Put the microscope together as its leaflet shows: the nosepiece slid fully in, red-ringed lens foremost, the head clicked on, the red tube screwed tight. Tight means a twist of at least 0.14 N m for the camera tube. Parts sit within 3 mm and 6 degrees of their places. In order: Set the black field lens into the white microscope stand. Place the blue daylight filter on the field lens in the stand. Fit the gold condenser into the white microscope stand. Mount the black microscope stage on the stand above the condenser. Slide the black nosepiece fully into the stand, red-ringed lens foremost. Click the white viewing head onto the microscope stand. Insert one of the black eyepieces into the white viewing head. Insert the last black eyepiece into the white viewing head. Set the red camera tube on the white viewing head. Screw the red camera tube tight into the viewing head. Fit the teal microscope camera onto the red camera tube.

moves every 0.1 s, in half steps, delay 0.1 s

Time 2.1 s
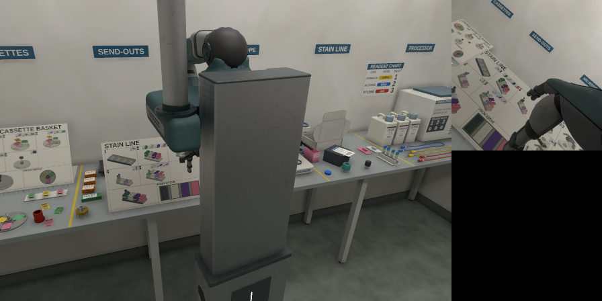C525 R466633514476588540462453580096t515488623i521606624m504606625e463537527

hold
Rm500498500
Ri498500500m500481499
Ri496500500m500456485
Ri495500500m501446462
Rm502460457
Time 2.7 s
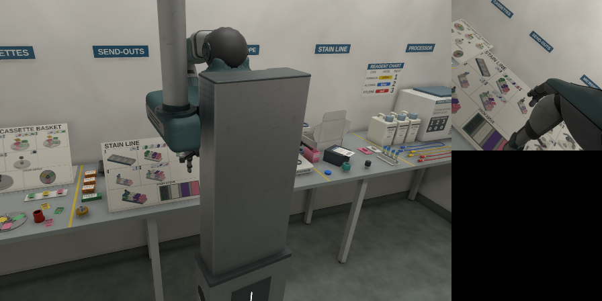C525 R466633514476588540462453580076t515488623i517605624m505552598e463537527

Ri498500500m502483470
hold
Rm500499494
Rt500501500i500499500m500500495
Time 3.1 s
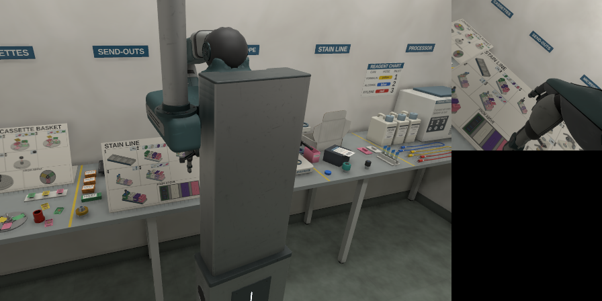C525 R466633514476588540462453580072t515488623i516605624m506543577e463537527

R491494505498498500500t500512501i500489501
R476486515496496502500t500513501i500487501
R457476525492494503500t500514501i500485501
R442468534488492503500i500492501
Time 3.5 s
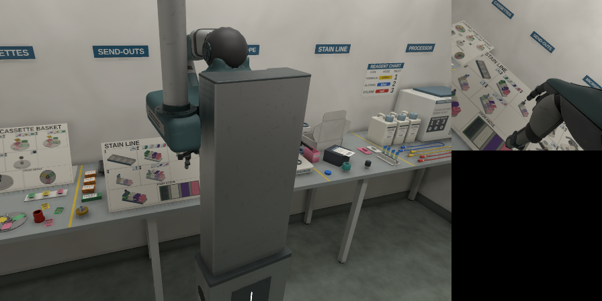C525 R459629518473590535460457581049t515503625i516589626m506544574e460528527

R429462538486490502500t501528498i501473498m500500498
R421460540488490503500t500509500i500492500m500500499
R417460539488490503500t502529494i502474494m500500498
R413462539488490501500t499489500i499513500m500500501
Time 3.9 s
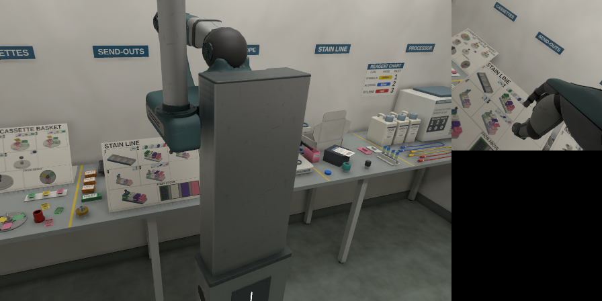C525 R444622525470592526456463582021t516522624i516571625m506544573e454504520

R411464538490492501500i499515501
R411466536490492501500
R410468534490492501500t500493500m500500501
R408470534490492501500
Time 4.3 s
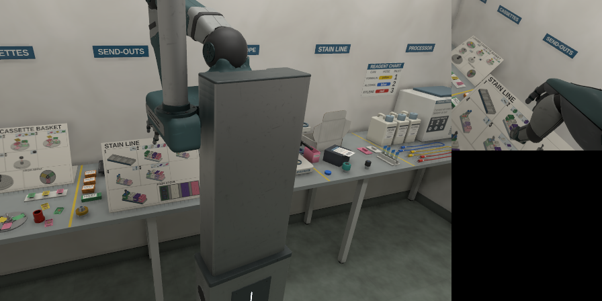C525 R425615533469593517451469581041t515509624i515585626m506543574e451488511

R408474534490494499500
R406478534490494499500
R406482532488496499500
R406482528488496499500
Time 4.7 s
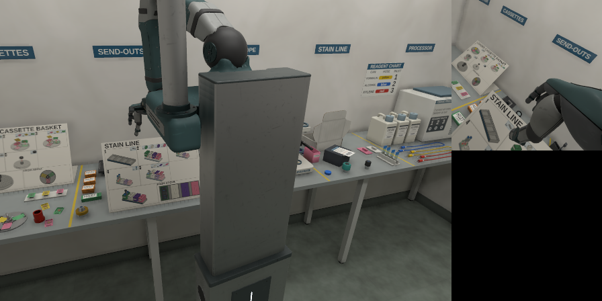C525 R405610540469595508447476581042t515508624i515585626m506543574e449481505

R411484524490498499500
R421488521490498499500
R440492515
R459494509496500500500
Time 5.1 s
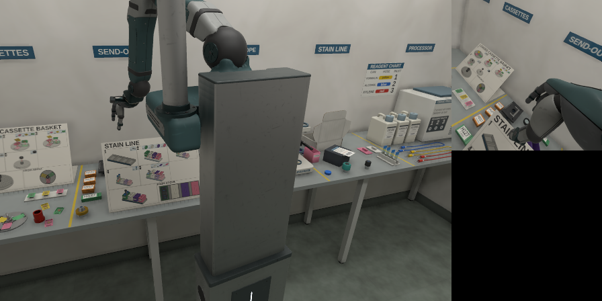C525 R388608544470595500445482582042t515508624i515586626m506543574e446481502

R477496506
R492498501
R498500500500500500500
hold
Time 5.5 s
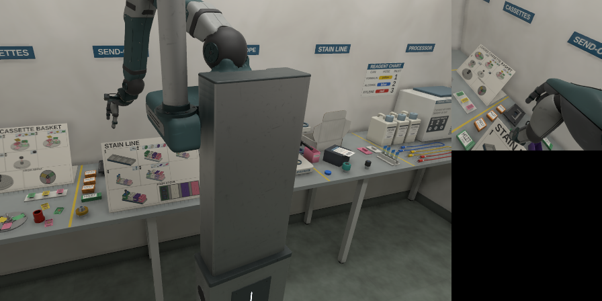C525 R385607545470595499445484582042t515508624i515586626m506543574e446482501

hold
hold
B504500495
B515500481
R502500504 B529499462
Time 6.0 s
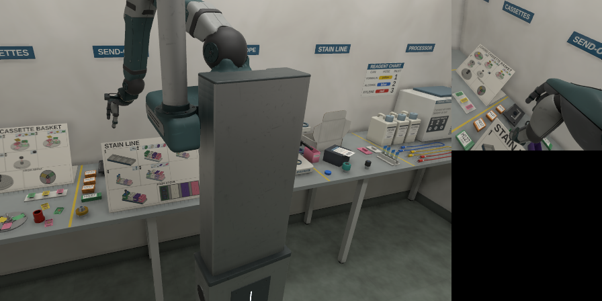C525 R386607548470595500447483583042t515508624i515586626m506543574e446482505

B541498447
R499506510 B548497438
B550497437
R502498498 B547498442
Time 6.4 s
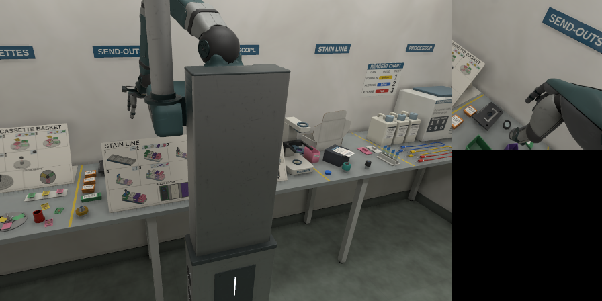C525 R403607592470595506465484592042t515508624i515586626m506543574e452482533

B538498452
B526499466
R501496494 B512500485
R498496490
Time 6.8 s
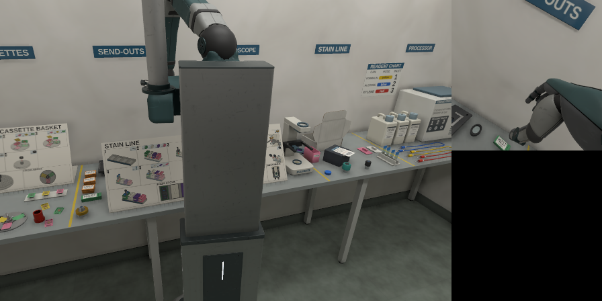C525 R412608610471595508472484595042t515508624i515586626m506543574e457481549

hold
hold
hold
hold
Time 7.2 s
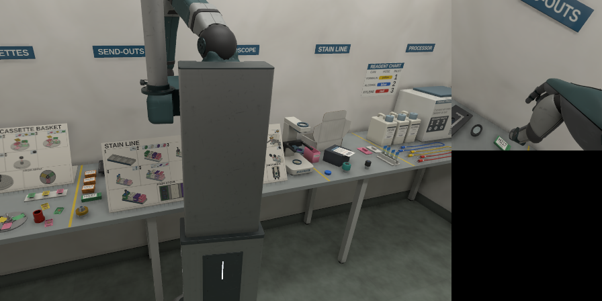C525 R411607609471595508472484595042t515508624i515586626m506543574e457482549

hold
hold
R500502500
R500510502e500508500
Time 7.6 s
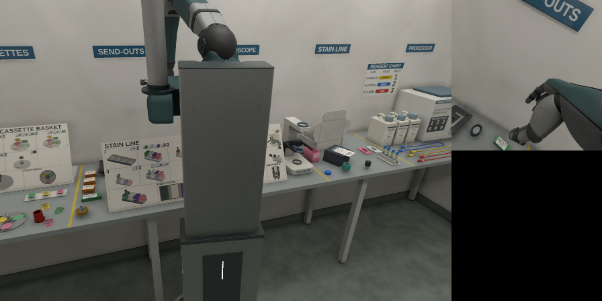C525 R411608608471595508472483595042t515508624i515586626m506543574e457482549

R500518502e500518500
R500528500e500528500
R500536498e500536500
R500546500e498544502
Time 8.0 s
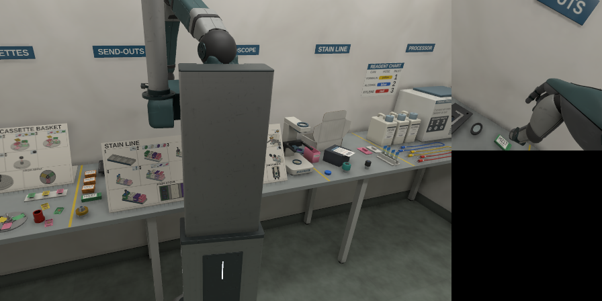C525 R411613608471595508472484595042t515508624i515586626m506543574e457488549

R500548500e498546502
R500546500e498546502
R500540500e500542500
R500540500e500540500
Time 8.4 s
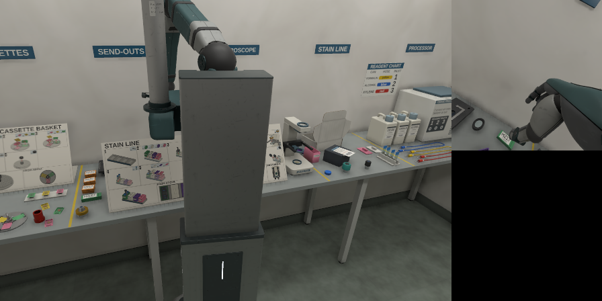C525 R411625608471595508472483595042t515508624i515586626m506543574e456497550

R502538500e502538500
R500540500e500540500
R500538500e500538500
R500536500e500538500
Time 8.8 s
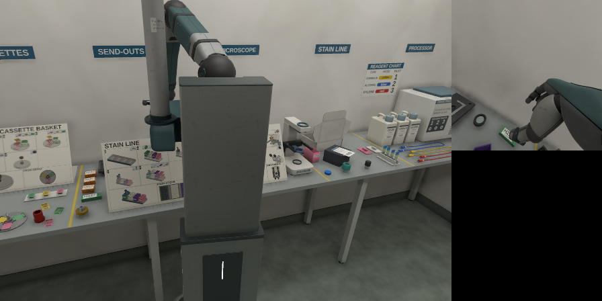C525 R411632608471595508472484595042t515508624i515586626m506543574e456506550

R500536500e502536500
R500536500e502538500
R500540500e500540500
R500540500e500540500
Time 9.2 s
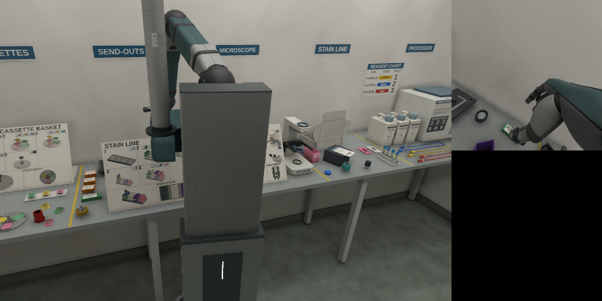C525 R411640608471595508472484595042t515508624i515586626m506543574e456514550

R500540500e500540500
R502540500e500540500
R502540500e500540500
R500538500e500538500
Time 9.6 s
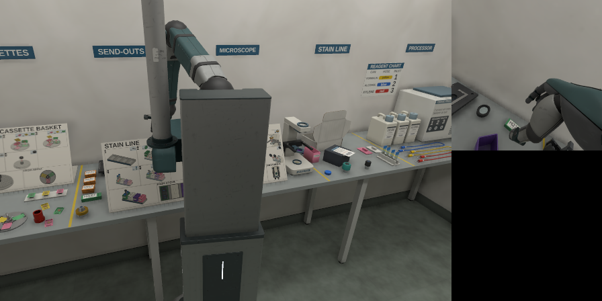C525 R412649608471595508472483595042t515508624i515586626m506543574e456523550

R500536500e500536500
R500536500e500536500
R500538500e500538500
R500536500e500538500
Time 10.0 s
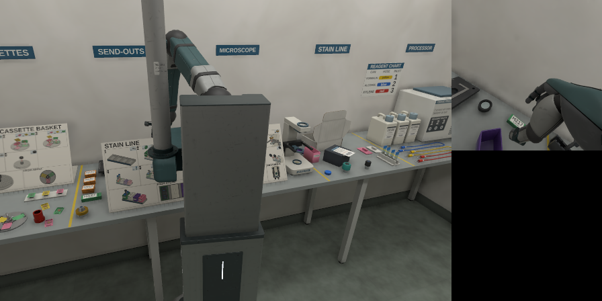C525 R411658608471595508472484595042t515508624i515586626m506543574e456531550

R500534500e502534498
R500526500e503530495
R500518500e503520495
hold
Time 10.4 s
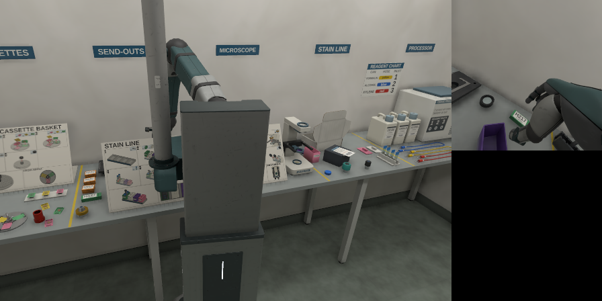C525 R411663608471595508472483595042t515508624i515586626m506543574e457537549

hold
hold
hold
hold
R483508505496500501500
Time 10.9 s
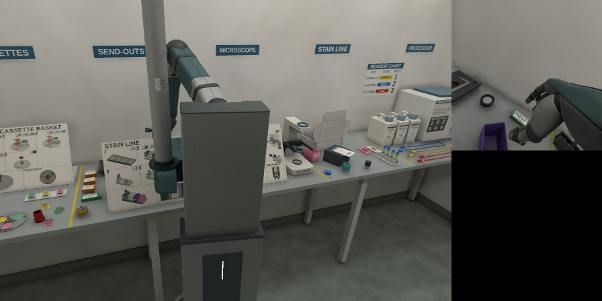C525 R411663608471595508472483595042t515508624i515586626m506543574e457538549

R461518511492500501500
R440528517490498500500
R427534522488498500500
R417540526488498500500
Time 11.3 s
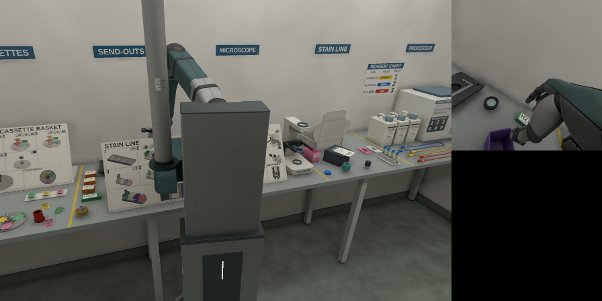C525 R400669612471596501471491595042t515508624i515586626m506543574e451545550

R413542527488498500500
R419538524490500500500
R430532519492500501500
R450524514494500501500
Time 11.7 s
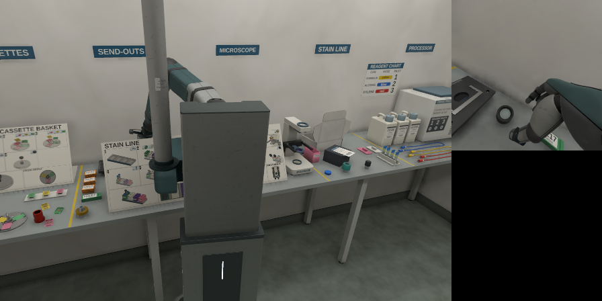C525 R384676616471595493470498595042t515508624i515586626m506543574e445560551

R467514510
R483506505
R494502501500500500500
hold
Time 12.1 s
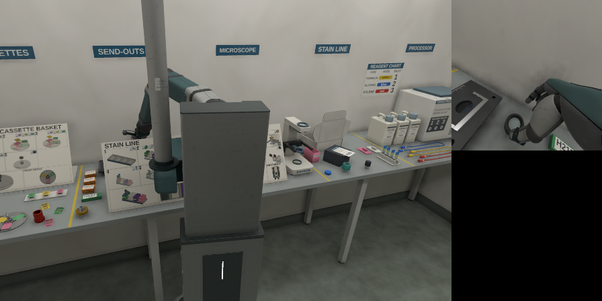C525 R378679618471595491470500595042t515508624i515586626m506543574e443564551

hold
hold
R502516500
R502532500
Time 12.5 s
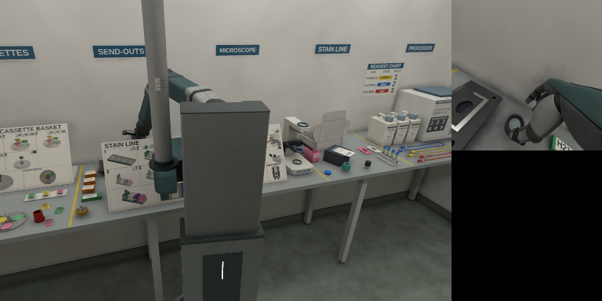C525 R378681617471595491470500595042t515508624i515586626m506543574e443565551

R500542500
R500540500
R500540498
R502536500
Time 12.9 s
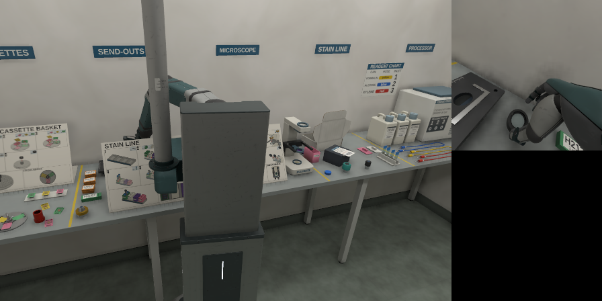C525 R378689617471595490470500595042t515508624i515586626m506543574e442573552

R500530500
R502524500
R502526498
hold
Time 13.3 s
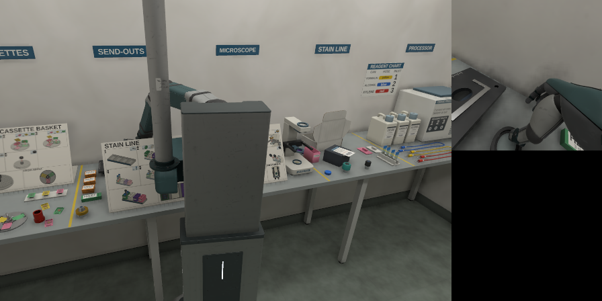C525 R378691618471595490470501595043t515507624i515586626m506543574e442576552

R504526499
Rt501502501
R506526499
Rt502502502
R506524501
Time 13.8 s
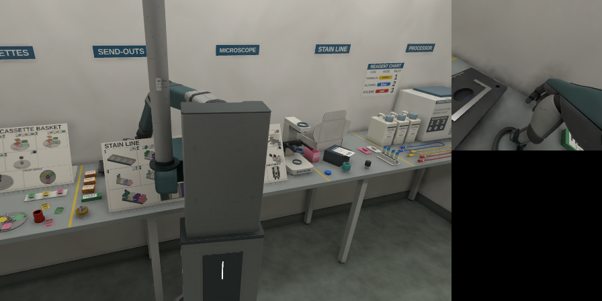C525 R377691617471595489470502595042t513508624i515586626m506543574e442576551

R508506500t504502501
R508486500
R505460505
R505440505t500499500
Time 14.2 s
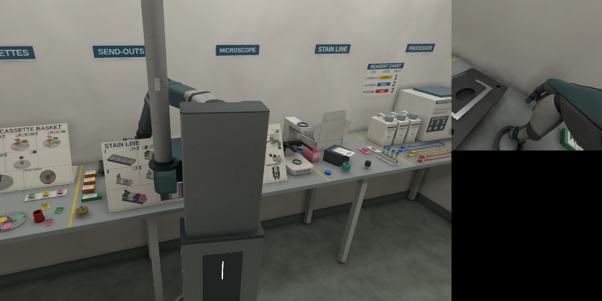C525 R377687617471595490470501595040t516509625i515586626m506543574e442571551

R503446504502500502500
R500464502t499499499
R500482500t499499499
hold
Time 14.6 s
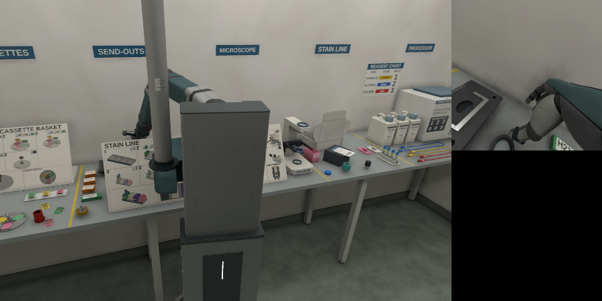C525 R378679617471595491470500595041t516508624i515586626m506543574e443564551

R500498500
hold
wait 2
R503500483
R508500466500498500500
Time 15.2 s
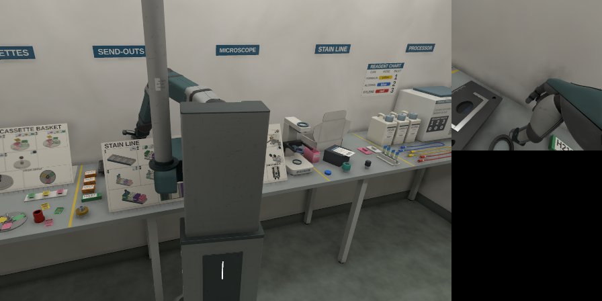C525 R378678617471595491470500595042t515508624i515586626m506543574e443563550

R511498453500496500500
R513500451
R510500457500498500500
R505500471500498500500
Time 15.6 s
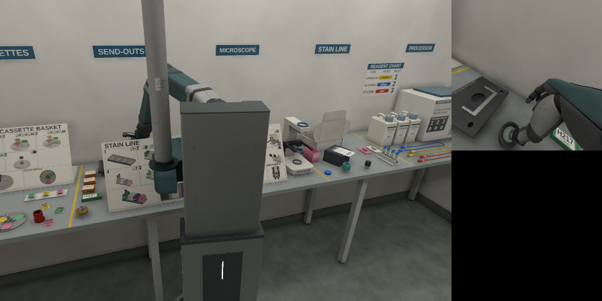C525 R381678607470595490468500595042t515508624i515586626m506543574e442557548

R501500485
R501500494
hold
R500500500
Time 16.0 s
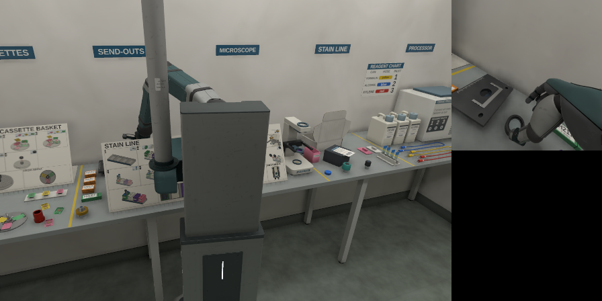C525 R381678605470595490467500594042t515508624i515586626m506543574e442556547

hold
hold
R500516500500500498500
R500534500
R500544502
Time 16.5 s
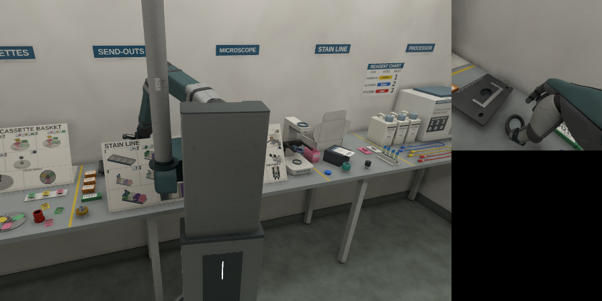C525 R381681605471595490467500594042t515508624i515586626m506543574e441559548

R500542502500500500500
R500540500
R500538500
R500532500
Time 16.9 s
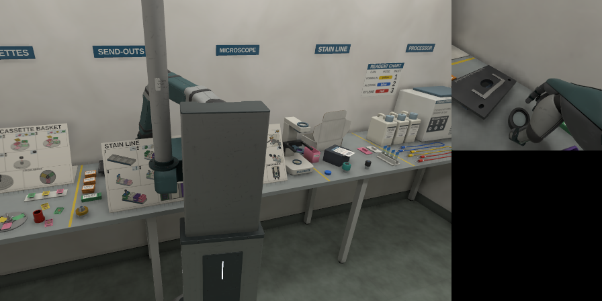C525 R381691605471595489467501594042t515508624i515586626m506543574e440567549

R502524500
R502514500
hold
hold
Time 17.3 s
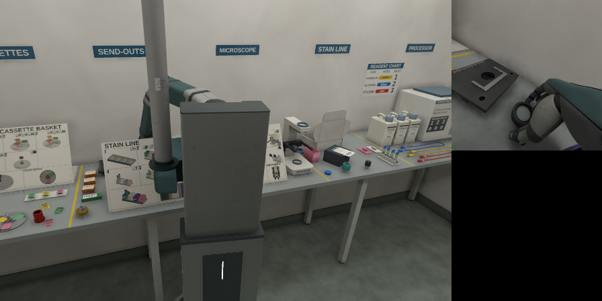C525 R381694605471595489467500594042t515508624i515586626m506543574e440570549

hold
R500500500t500505500i500496500
hold
Rt500505500i500496500
Rt500504500i500495500
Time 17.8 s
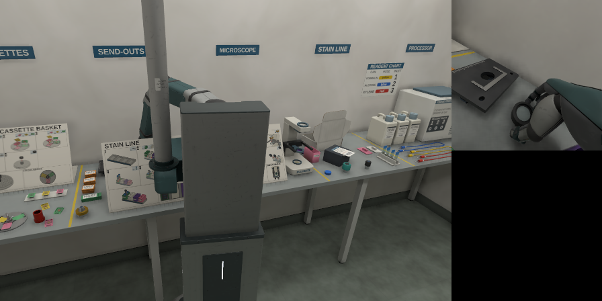C525 R381694605471595489467500594035t515512624i515582626m506543574e440570549

Rt500504500i500495500
Ri500495500
Rt500504500i500495500
Ri500495500
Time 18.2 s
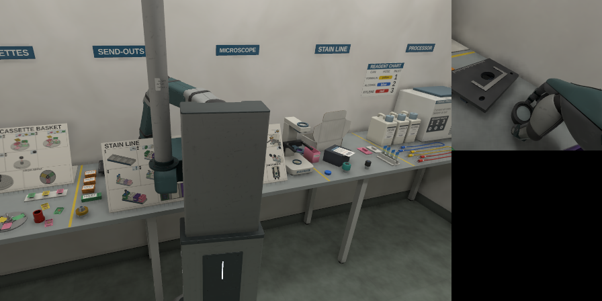C525 R381694605471595489467500594029t515516624i515576626m506543574e440570549

Rt500502500
Rt501509499i501490498m500500498
Rt501517497i502484496m500500497
Rt501519497i502482496m500500497
Rt502520496i502482496m500500497
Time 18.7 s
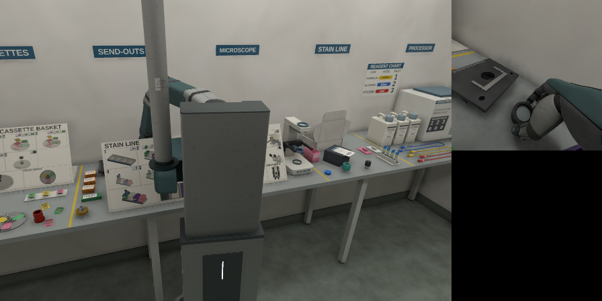C525 R381694605471595489467500594027t515517624i516574625m506544571e440570549

Rm500500497
Rm500500497
Rm500500497
hold
R500488500m500500497
R500468500
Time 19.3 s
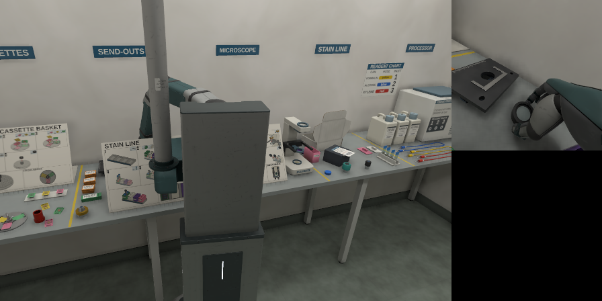C525 R381694605471595489467500594026t515517624i516574625m506544567e440570549

R502452502m500500497
R504444501
R513440506500502500500
R527440511500504500500m500501499
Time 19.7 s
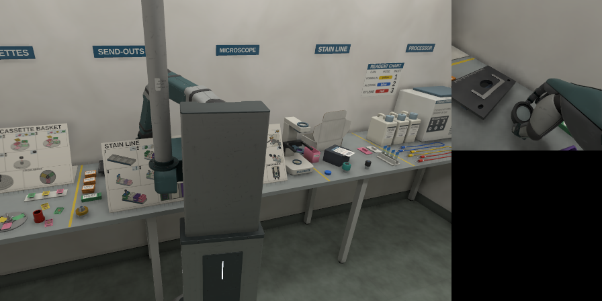C525 R382682605471595490467500595026t515517624i516574625m506544564e442559549

R546444520500508500500
R570450527500512500500
R590454532498516500500
R596456533498518500500
